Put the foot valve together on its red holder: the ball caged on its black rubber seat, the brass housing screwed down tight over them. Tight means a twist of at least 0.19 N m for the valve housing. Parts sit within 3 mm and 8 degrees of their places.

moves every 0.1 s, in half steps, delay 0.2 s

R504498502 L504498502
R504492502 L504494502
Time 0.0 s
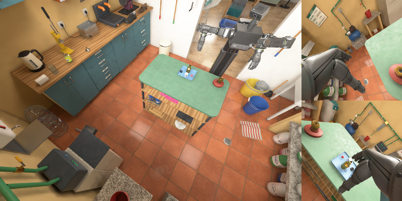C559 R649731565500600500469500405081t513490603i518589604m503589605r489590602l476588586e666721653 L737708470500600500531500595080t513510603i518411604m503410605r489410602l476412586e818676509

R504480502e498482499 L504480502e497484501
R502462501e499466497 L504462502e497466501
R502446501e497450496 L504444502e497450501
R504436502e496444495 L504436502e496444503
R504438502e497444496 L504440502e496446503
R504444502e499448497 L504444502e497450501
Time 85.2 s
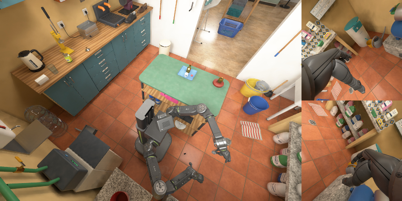C559 R608832246500598480599496483033t513508604i513570605m505536562r492534556l482532550e520765228 L643771279500600500426500568080t513510603i518411604m503410605r489410602l476412586e615741369

R518614585488486501500e590560518
R524606595489486499500e598562529
R528598601491486500500
R532588610491486500500
R534580615488488501500
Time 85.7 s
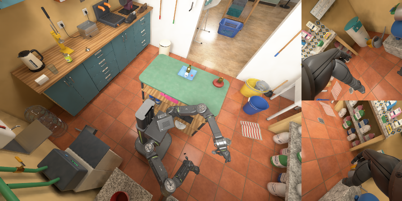C559 R612856263502596472600496493033t513508604i513570605m505536562r492534556l482532550e538777232 L643771279500600500426500568080t513510603i518411604m503410605r489410602l476412586e615741369

R536574616488488501500e603560575
R536572619488486501500e595566585
R538570620489486499500e580580583
R537570622489486499500e570590589
R538568620489486499500e564582597
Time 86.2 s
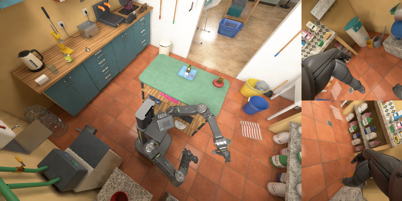C559 R619872286504593465600497503033t513508604i513570605m505536562r492534556l482532550e558791247 L643771279500600500426500568080t513510603i518411604m503410605r489410602l476412586e615741369

R538568620488486501500e552586602
R538568620488486501500e534602602
R536566616489486499500e515616599
R530560605489486499500e500612593
R526552587489486499500e492598587
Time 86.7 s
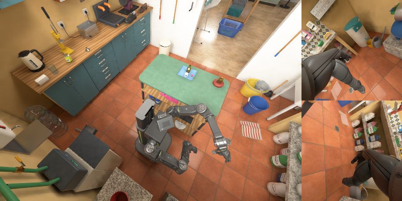C559 R627886311507590458599498513033t513508604i513570605m505536562r492534556l482532550e568811268 L643771279500600500426500568080t513510603i518411604m503410605r489410602l476412586e615741369

R521540568488486501500e488576573
R515530549488488501500e488558557
R507518529491490500500
hold
R501502503
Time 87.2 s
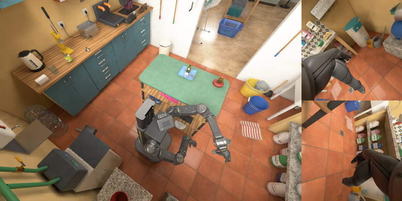C559 R631895326510587452598501522033t513508604i513570605m505536562r492534556l482532550e566826283 L643771279500600500426500568080t513510603i518411604m503410605r489410602l476412586e615741369

hold
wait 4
R497500496
R498500495
hold
hold
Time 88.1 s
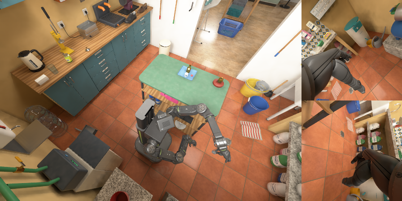C559 R632895326511586451597500523033t513508604i513570605m505536562r492534556l482532550e566827283 L643771279500600500426500568080t513510603i518411604m503410605r489410602l476412586e615741369

hold
hold
R498502499 L497502501
R497508501e499510502 L497508501e502512496
R499516502e500520500 L498516499e502520496
R499524502e500528500 L498524499e500530496
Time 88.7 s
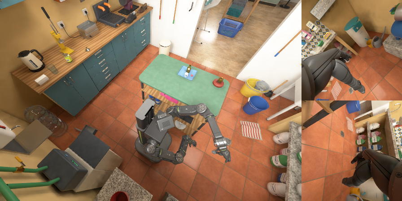C559 R632896325511586451597500523033t513508604i513570605m505536562r492534556l482532550e566827283 L643772279500600500426500568080t513510603i518411604m503410605r489410602l476412586e615741369

R500532500e500536500 L498532499e499536497
R498540499e500542500 L497540501e499544497
R498548499e500550500 L497548501e501550498
R498556499e499554502 L497556501e503556499
R498562499e497560505 L497564501e504558500
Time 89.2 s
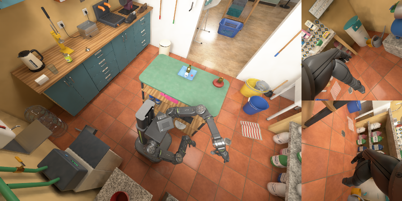C559 R632903325511586451597500523033t513508604i513570605m505536562r492534556l482532550e566835283 L643779279500600500426500568080t513510603i518411604m503410605r489410602l476412586e615749369

R500562500e497558505 L498562499e503558499
R500556500e499556502 L498556499e502556496
R500554500e499554502 L498554499e502556496
R498552499e500554500 L496552500e501556498
R497552501e500554500 L497554501e501556498
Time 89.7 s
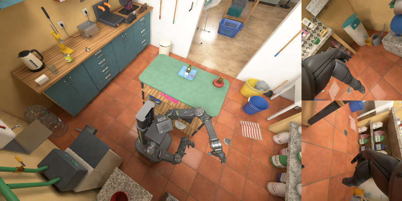C559 R632915325511586451597500523033t513508604i513570605m505536562r492534556l482532550e566844284 L643791279500600500426500568080t513510603i518411604m503410605r489410602l476412586e616758369

R497552501e500556500 L497554501e501556498
R500550500e500554500 L497550501e499556497
R500552500e500554500 L498552499e499556497
R500554500e500556500 L498554499e502556496
R498554499e500554500 L498554499e502556496
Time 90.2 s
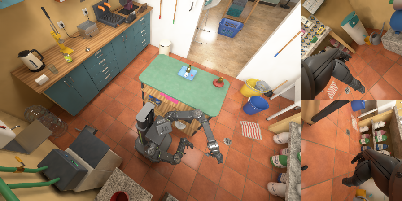C559 R632926325511586451597500523033t513508604i513570605m505536562r492534556l482532550e566856284 L643802279500600500426500568080t513510603i518411604m503410605r489410602l476412586e616769369

R498552499e500554500 L497552501e501556498
R498550499e501554498 L497550501e499556497
R500552500e500556500 L497552501e499558497
R500556500e499558502 L498556499e501558498
R500556500e499556502 L498556499e501556498
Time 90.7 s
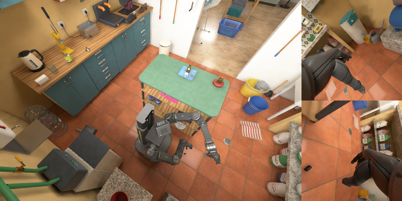C559 R632939325511586451597500523033t513508604i513570605m505536562r492534556l482532550e566869284 L643814279500600500426500568080t513510603i518411604m503410605r489410602l476412586e616783369

R497554501e500554500 L498554499e501556498
R497552501e500554500 L497550501e501556498
R498550499e501554498 L497550501e501556498
R500552500e500556500 L497554501e501556498
R500552500e500556500 L498554499e501556498
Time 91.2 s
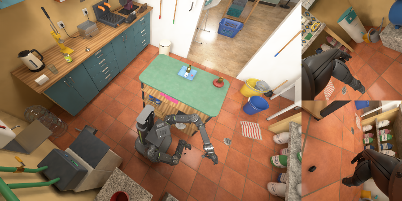C559 R632950325511586451597500523033t513508604i513570605m505536562r492534556l482532550e566881284 L643826279500600500426500568080t513510603i518411604m503410605r489410602l476412586e616795369

R500552500e500554500 L498552499e499556497
R500552500e500554500 L498552499e501556498
R500552500e500554500 L497550501e501556498
R500552500e500556500 L497552501e501556498
R498554499e500556500 L497554501e501556498
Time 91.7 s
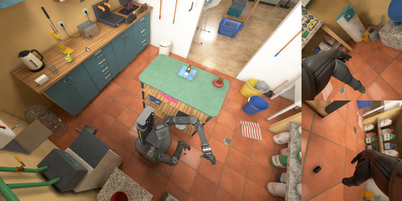C559 R632961325511586451597500523033t513508604i513570605m505536562r492534556l482532550e566892284 L643837279500600500426500568080t513510603i518411604m503410605r489410602l476412586e616806369

R498554499e500556500 L498554499e501556498
R498554499e500554500 L498554499e501556498
R500552500e500554500 L498552499e501556498
R500552500e500554500 L498552499e501556498
R500552500e500554500 L497552501e501556498
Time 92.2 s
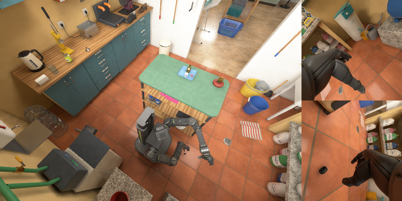C559 R632973325511586451597500523033t513508604i513570605m505536562r492534556l482532550e566903284 L643849279500600500426500568080t513510603i518411604m503410605r489410602l476412586e616817369

R500552500e500556500 L499552502e501556498
R500554500e499556502 L499556502e501556498
R500554500e500556500 L500554500e501556498
R500554500e500556500 L498554499e501556498
R500552500e500554500 L498550499e499556497
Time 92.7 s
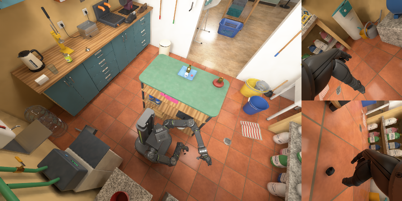C559 R632984325511586451597500523033t513508604i513570605m505536562r492534556l482532550e566915284 L643860279500600500426500568080t513510603i518411604m503410605r489410602l476412586e616829369

R500546500e502552496 L498546499e499554497
R498538499e503548495 L497540501e497552496
R498530499e502538496 L497532501e497542496
R500522500e501528498 L497522501e499530497
R499514502 L498512499
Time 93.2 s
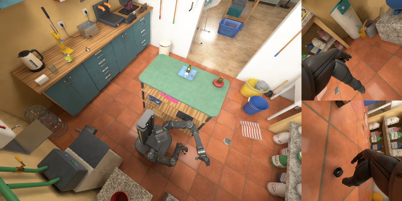C559 R632993325511586451597500523033t513508604i513570605m505536562r492534556l482532550e566925283 L643870279500600500426500568080t513510603i518411604m503410605r489410602l476412586e615839369

hold
hold
hold
hold
R502512496495500497500t500503500i500497500e494516511
R506526494487500495500t500509500i500492500m500500499r500500499l501501500e488530523
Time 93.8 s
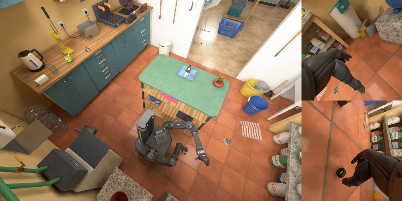C559 R632995326511586451597500523033t513508604i513570605m505536562r492534556l482532550e566927283 L643871279500600500426500568080t513510603i518411604m503410605r489410602l476412586e615841369

R507540490482500495500t500503500i500497500m500501500e479544534
R507546488480500494500t500499500i500501500e477546540
R505544482480500494500t500497500m500500501e476542537
R504538480482500495500i500501500e486526531
R503528481e494514520
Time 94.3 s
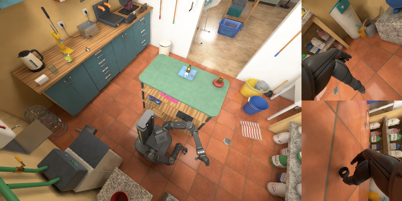C559 R633999323514580442597500523028t513511604i513567605m505537562r492534555l483533550e562934289 L643871279500600500426500568080t513510603i518411604m503410605r489410602l476412586e615841369

R503520486
R501512489
hold
hold
hold
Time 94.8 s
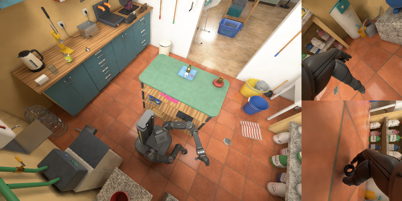C559 R634999320515577438597500523029t513511604i513567605m505537563r492534555l483533550e561936291 L643871279500600500426500568080t513510603i518411604m503410605r489410602l476412586e615841369

hold
Rt500505500i500495500
hold
Rt500505500i500495500
Rt500504500i500495500
Rt500504500
Rt500504500i500496500
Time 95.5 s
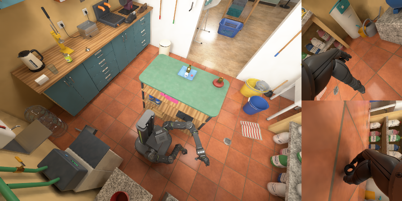C559 R634999320515577438597500523021t513516604i513562605m505537563r492534555l483533550e561936291 L643871279500600500426500568080t513510603i518411604m503410605r489410602l476412586e615841369

Rt500504500i500496500
Rt500502500i500498500
Rt500507499i501493499m500500498r500500499l500500499
Rt500510497i501490497m500500497r500500497l500500498
Ri501490497
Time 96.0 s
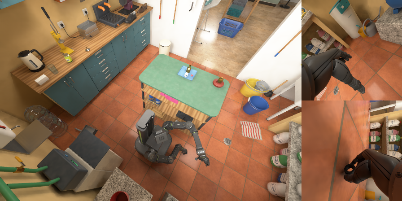C559 R634999320515577438597500523017t513518605i513559606m505537563r492534555l483533550e561936291 L643871279500600500426500568080t513510603i518411604m503410605r489410602l476412586e615841369

Rt501512497i501488497m500500497l500500498
Rr500500498l500500498
Rt501513498m500500497r500500498
Ri502488497r500500498l501501498
Rt501513497i502487497m500500497r500500498
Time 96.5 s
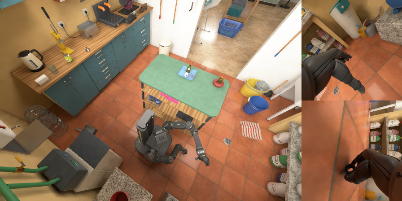C559 R634999320515577438597500523015t513520604i512558605m505537558r492534551l482533546e561936291 L643871279500600500426500568080t513510603i518411604m503410605r489410602l476412586e615841369

R500496500r500500498l500500498
R500488500t501514497m500500498r500501498l500500498
R500476500i502486497m500501498e498500487
R500460500504502500500i502486496l500501499e494502477
R499448497509504500500t501514496i502485496r500501499e490506468
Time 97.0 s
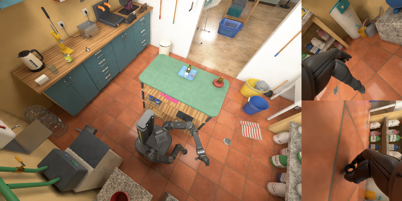C559 R634999320515577438597500523015t513520604i512558605m505537555r492534549l482534544e561936291 L643871279500600500426500568080t513510603i518411604m503410605r489410602l476412586e615841369

R498432492516508500500t501515496e484510458
R495422484521512500500m500500499e477514449
R489410469525514500500r499501499e474506434
R484406453527514501500
R476404435527514501500e475478403
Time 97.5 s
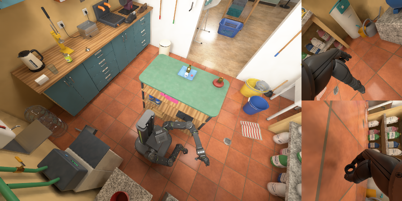C559 R633996319512582444598498519015t513520604i512558605m505538553r492535547l482535543e559937283 L643871279500600500426500568080t513510603i518411604m503410605r489410602l476412586e615841369

R468406420527514501500e482448384
R463406408527516501500e481426374
R460408404529516502500e477406372
R459412403528516503500e469396379
R458414408528514503500e463388390
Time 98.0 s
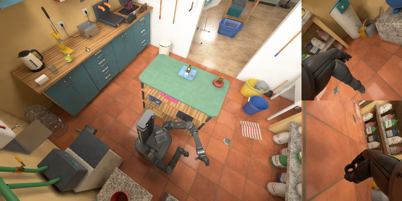C559 R627975305507592462600496508015t513520604i512558605m505538552r491536547l482535543e554927257 L643871279500600500426500568080t513510603i518411604m503410605r489410602l476412586e615841369

R462420414528514503500e455388401
R464428422530516503500e451396417
R471436430530516503500e451412435
R474446439530516503500e445436446
R479454450529516504500e449462459
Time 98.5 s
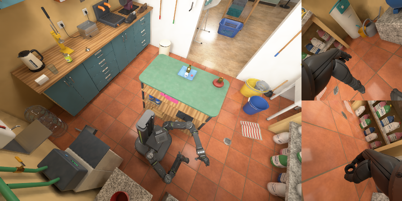C559 R620960289503598478600496498015t513520604i512558605m505538552r491536547l482535543e547909240 L643871279500600500426500568080t513510603i518411604m503410605r489410602l476412586e615841369

R483464459528514503500
R491476475520510501500
hold
hold
hold
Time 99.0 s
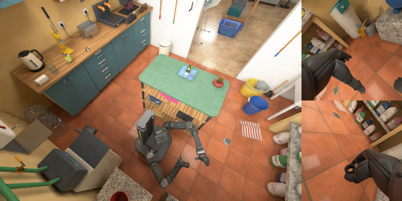C559 R616951279500600498599500487015t513520604i512558605m505538552r491536547l482535543e537901231 L643871279500600500426500568080t513510603i518411604m503410605r489410602l476412586e615841369

hold
R498498499 L499498502
R497494501e500494500 L499494502e501494498
R499486502e500486500 L499486502e501488498
R499476502e502478501 L499476502e501478498
R500468500e502470501 L499468502e501472498
R500460500e502462501 L500460500e501462498
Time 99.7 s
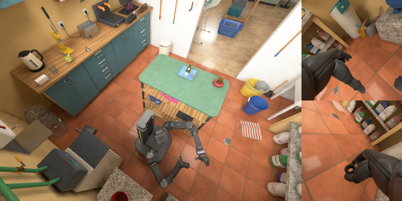C559 R616950279500600500599500486015t513520604i512558605m505538552r491536547l482535543e536899231 L643870279500600500426500568080t513510603i518411604m503410605r489410602l476412586e615839369

R500454500e502454501 L500454500e501454498
R500446500e502448501 L500446500e501448498
R500438500e500444500 L499438502e499446497
R500434500e500442500 L499434502e497446496
R499438502e500444500 L497438501e499448497
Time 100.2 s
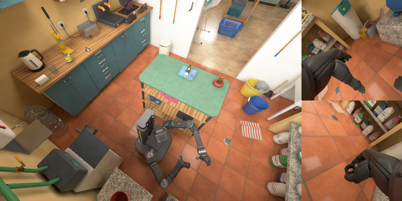C559 R616942279500600500599500486015t513520604i512558605m505538552r491536547l482535543e536892231 L643862279500600500426500568080t513510603i518411604m503410605r489410602l476412586e615832369

R499440502e500446500 L497442501e499448497
R499444502e500448500 L497444501e501450498
R500446500e500448500 L499444502e501450498
R500448500e500450500 L499448502e501450498
R500448500e500450500 L499448502e501450498
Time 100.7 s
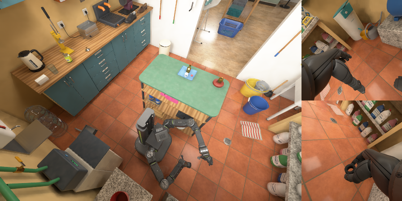C559 R616928279500600500599500486015t513520604i512558605m505538552r491536547l482535543e536878231 L643848279500600500426500568080t513510603i518411604m503410605r489410602l476412586e615819369

R500448500e500450500 L499448502e501450498
R499448502e500450500 L499448502e501450498
R499446502e500448500 L500446500e502450496
R499446502e500448500 L500446500e501448498
R500442500e500446500 L499444502e501446498
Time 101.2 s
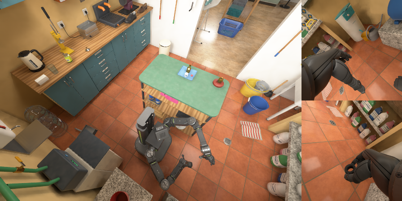C559 R616918279500600500599500486015t513520604i512558605m505538552r491536547l482535543e536869231 L643839279500600500426500568080t513510603i518411604m503410605r489410602l476412586e615810369

R500444500e500446500 L499444502e501446498
R498446499e500446500 L499446502e501446498
R498444499e500444500 L497444501e501446498
R499444502e502444501 L497444501e501446498
R499440502e502444501 L499440502e499446497
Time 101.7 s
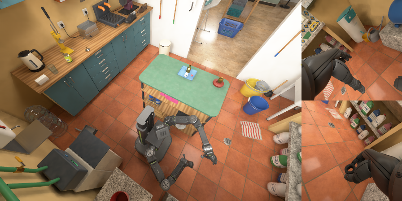C559 R616907279500600500599500486015t513520604i512558605m505538552r491536547l482535543e536858231 L643828279500600500426500568080t513510603i518411604m503410605r489410602l476412586e615799369

R499446502e502448501 L499446502e501450498
R500448500e502450501 L499448502e502450496
R500446500e502448501 L499446502e502450496
R500444500e502448501 L499444502e502448496
R499442502e502446501 L499442502e500446496
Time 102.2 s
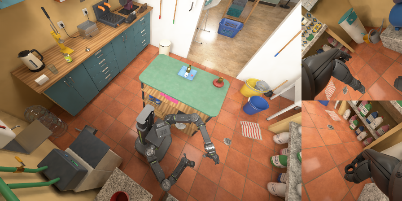C559 R616896279500600500599500486015t513520604i512558605m505538552r491536547l482535543e536846231 L643816279500600500426500568080t513510603i518411604m503410605r489410602l476412586e615787369

R499444502e502446501 L497444501e501448498
R499448502e502448501 L499448502e501448498
R499446502e500448500 L499446502e501448498
R497446501e500448500 L499444502e501448498
R497444501e500446500 L499442502e500448496
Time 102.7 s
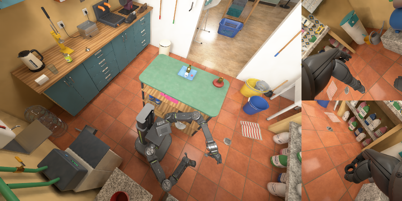C559 R616883279500600500599500486015t513520604i512558605m505538552r491536547l482535543e536833231 L643804279500600500426500568080t513510603i518411604m503410605r489410602l476412586e615774369

R500446500e500448500 L497448501e502450496
R500446500e502448501 L497446501e502448496
R500444500e502446501 L499446502e502446496
R499442502e502444501 L499442502e501446498
R499442502e502444501 L499442502e499446497
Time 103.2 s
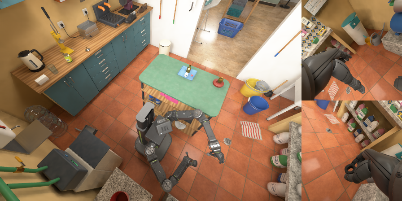C559 R616872279500600500599500486015t513520604i512558605m505538552r491536547l482535543e536822231 L643793279500600500426500568080t513510603i518411604m503410605r489410602l476412586e615763369

R499444502e502446501 L499444502e500448496
R499448502e502448501 L499448502e502450496
R499446502e500448500 L499448502e502450496
R500448500e500450500 L499448502e502450496
R498450499e500452500 L497450501e501450498
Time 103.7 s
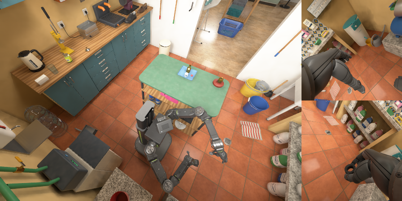C559 R616861279500600500599500486015t513520604i512558605m505538552r491536547l482535543e536810231 L643782279500600500426500568080t513510603i518411604m503410605r489410602l476412586e615752369

R498458499t500515496i503485496e499454502 L497458501e503452499
R499466502e502462501 L499466502e503460499
R499476502e502472501 L499474502e503472499
R499484502 L499484502
hold
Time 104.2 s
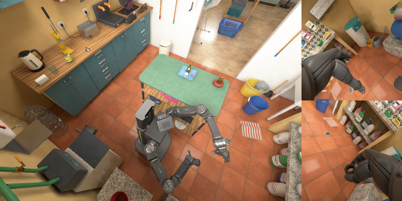C559 R616852278500600500599500486015t512520604i513558605m505538552r491536547l482535543e536802231 L643773279500600500426500568080t513510603i518411604m503410605r489410602l476412586e615742369

hold
hold
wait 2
R499494502t503515496 L499494502
R499490502e502492501 L499488502e502492496
R499482502e502484501 L499480502e501484498
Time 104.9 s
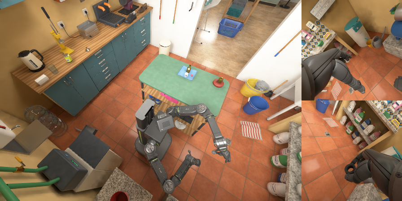C559 R616851278500600500599500486015t511520604i514558605m505538552r491536547l482535543e536801231 L643772279500600500426500568080t513510603i518411604m503410605r489410602l476412586e615741369

R499472502e502474501 L499472502e501474498
R499464502e502466501 L498466504e501466498
R499456502e502458501 L499456502e501458498
R497448501e500450500 L497448501e502452496
R497442501e500446500 L497440501e500448496
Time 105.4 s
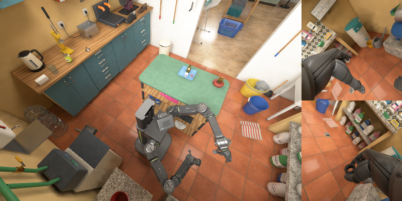C559 R616846279500600500599500486015t513520604i514558605m505538552r491536547l482535543e536795231 L643767279500600500426500568080t513510603i518411604m503410605r489410602l476412586e615736369

R497434501e500442500 L497434501e498446495
R500432500e502440501 L499432502e498446495
R500436500e502442501 L499438502e500446496
R500440500e502444501 L498442504e499446497
R499446502e502448501 L498448504e501448498
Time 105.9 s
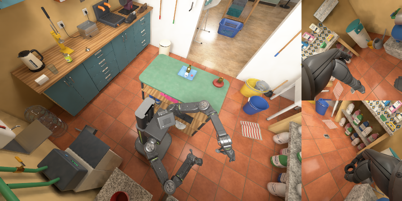C559 R616834279500600500599500487015t513520604i514558605m505538552r491536547l482535543e536783231 L643754279500600500426500568080t513510603i518411604m503410605r489410602l476412586e615724369

R499446502e502448501 L498446504e501450498
R499446502e502448501 L499444502e500450496
R499448502t503515496e502450501 L499446502e500450496
R499448502e502450501 L497448501e502450496
R497446501e502448501 L497446501e502448496
